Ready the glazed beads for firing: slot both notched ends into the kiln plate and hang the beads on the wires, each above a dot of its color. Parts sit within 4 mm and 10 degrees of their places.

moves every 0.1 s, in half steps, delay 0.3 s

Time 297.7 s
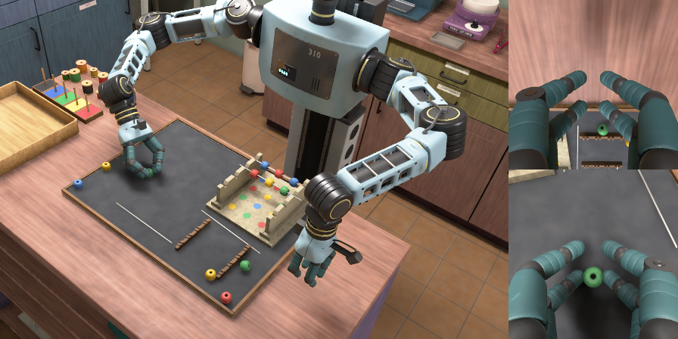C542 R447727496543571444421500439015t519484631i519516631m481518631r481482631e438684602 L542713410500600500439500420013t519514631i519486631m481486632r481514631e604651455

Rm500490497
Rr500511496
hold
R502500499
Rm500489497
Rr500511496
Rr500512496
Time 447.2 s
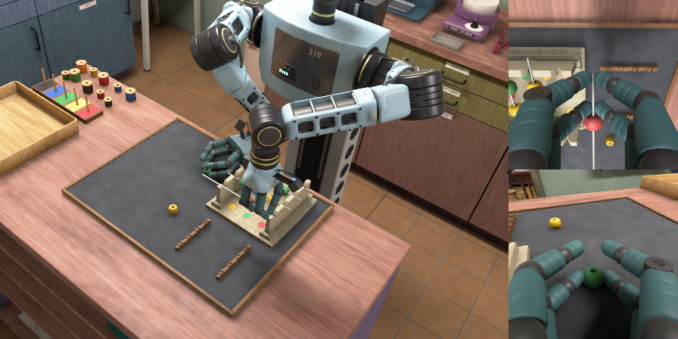C542 R485727503418522448446500584016t519484631i519516631m481517631r481483631e485653528 L517702443504600497439500421000t519508631i519492631m481492630r481508631e588633461

R499500502r500507498
R497500503
hold
hold
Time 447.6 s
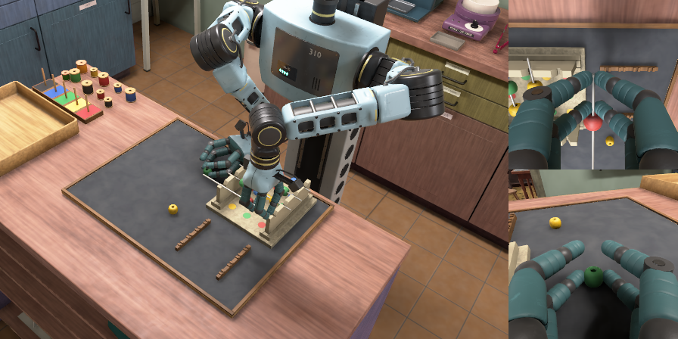C542 R485727503418522448446500584016t519484631i519516631m481517632r481483632e485653528 L517702443504600497439500421000t519508631i519492631m481492630r481508631e588633461

Rr500507497
Rm500492497
hold
hold
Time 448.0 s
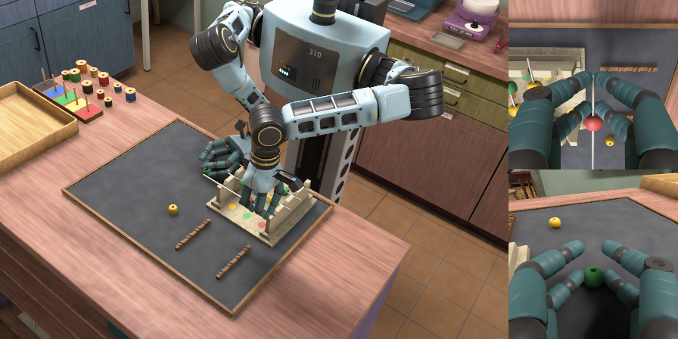C542 R485727503418522448446500584016t519484631i519516631m481517631r481483632e485653528 L517702443504600497439500421000t519508631i519492631m481492630r481508631e588633461

Rt500495500i500506500m500498498r500503497
Rt500490500i500510500m500505498r500496498
R499500502m500506498r500495498
Ri500506500m500507499r500494499
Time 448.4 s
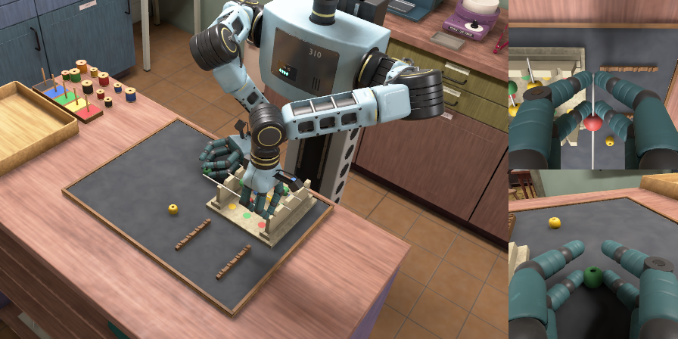C542 R484727503418522448446500584016t519484631i519516631m481517631r481483631e485653528 L517702443504600497439500421000t519508631i519492631m481492630r481508631e588633461

Rm500506501r500494501
hold
hold
Rm500502501r500498501
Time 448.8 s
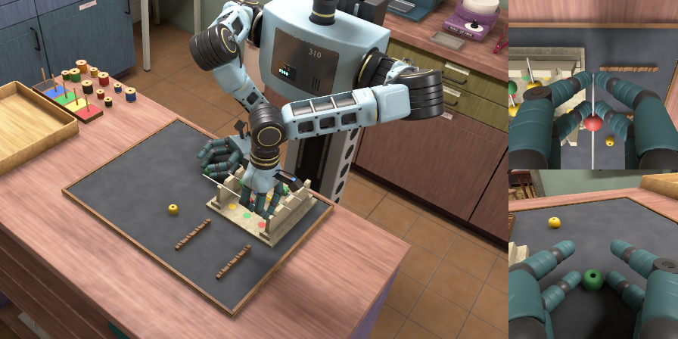C542 R484727503418522448446500584035t519474631i519526631m481524629r481477629e485653528 L517702443504600497439500421000t519508631i519492631m481492630r481508631e588633461

Rm500501501
R501496504
R499492502 Li500507497m500504499r500494498
R499486502503500495500
R496480501507500490500
R496476499514500477500
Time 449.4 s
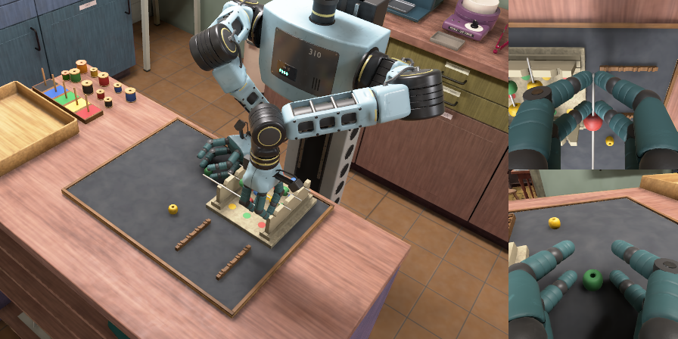C542 R484727504418522448446500584036t519474631i519526631m481526631r481473631e485653528 L517702443504600497439500421000t519508631i519492631m481492630r481508631e588633461

R493476498521500467500
R491476498526500459500
R491478496527500457500
R491484498522500462500
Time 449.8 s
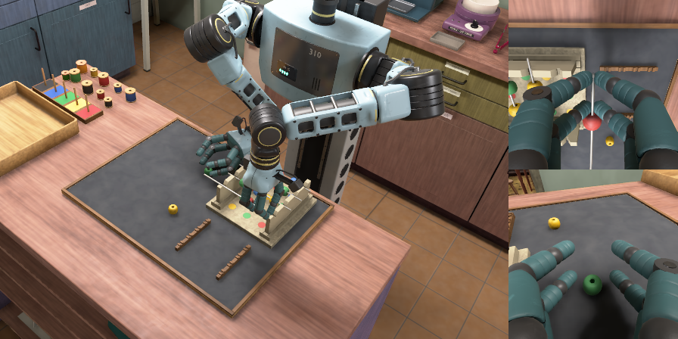C542 R484724503420532449446500584036t519474631i519526631m481526631r481473631e482648530 L517702443504600497439500421000t519508631i519492631m481492631r481507631e588633461

R495488497516500470500
R498492499509500483500
hold
R501498502
